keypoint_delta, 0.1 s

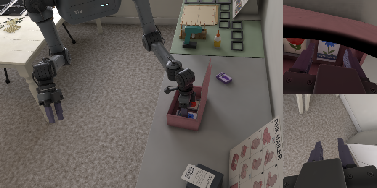R -463 911 849, 13 82 -55, -53 -42 -74, 36. L 117 1069 993, 4 100 -2, -33 -1 -94, 68. Base. Camera 1131, -7 68 73, 99 10 0

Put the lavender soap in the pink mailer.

R500500500 L490455517522498493524498493 B500500500
